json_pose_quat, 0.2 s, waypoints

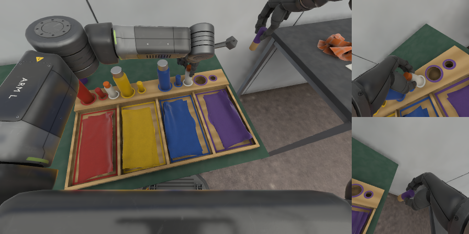R 560 -290 1052, 11 0 -99, 99 4 11, 16, tips 15 30 124, 23 62 125, 7 61 125, -10 43 56, -22 42 51. L 538 -62 908, 2 -1 -100, -98 -20 -1, 23, tips 15 -28 124, 24 -64 125, 5 -68 125, -10 -43 56, -22 -41 51. Base. Head 0 57. Camera 102 -2 1315, 47 0 -88, 0 -100 0
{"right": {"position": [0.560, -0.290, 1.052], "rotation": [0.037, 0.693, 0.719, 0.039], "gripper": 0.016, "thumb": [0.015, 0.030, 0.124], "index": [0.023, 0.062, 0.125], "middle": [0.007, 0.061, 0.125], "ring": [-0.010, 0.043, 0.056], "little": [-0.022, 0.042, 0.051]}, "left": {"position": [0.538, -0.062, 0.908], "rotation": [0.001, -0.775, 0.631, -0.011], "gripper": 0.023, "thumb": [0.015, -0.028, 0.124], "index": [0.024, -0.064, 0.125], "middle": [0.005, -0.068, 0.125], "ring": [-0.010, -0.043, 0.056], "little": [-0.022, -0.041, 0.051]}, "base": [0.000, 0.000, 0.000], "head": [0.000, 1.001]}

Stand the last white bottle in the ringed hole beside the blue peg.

{"right": {"gripper": 0.001, "thumb": [0.016, 0.047, 0.118], "index": [0.023, 0.055, 0.122], "middle": [0.006, 0.052, 0.121]}, "left": {"position": [0.538, -0.062, 0.904], "gripper": 0.008, "thumb": [0.017, -0.052, 0.116], "index": [0.023, -0.054, 0.122], "middle": [0.005, -0.055, 0.120], "little": [-0.021, -0.041, 0.052]}}
